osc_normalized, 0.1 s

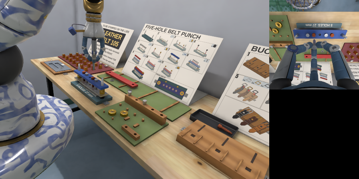R 407 163 170, 0 0 -100, 50 86 -1, 10, tips 0 -13 146, 12 7 146, -11 6 146. Base. Camera 29 -448 386, 66 61 -44, 72 -69 10

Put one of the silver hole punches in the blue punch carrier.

[-0.014, 0.038, -0.058, 0.000, 0.000, 0.000, 1.00, 0.000, 0.000, 0.000, 0.000, 0.000, 0.000, 0.000, 0.000, 0.000, 0.000, 0.000, 0.000]
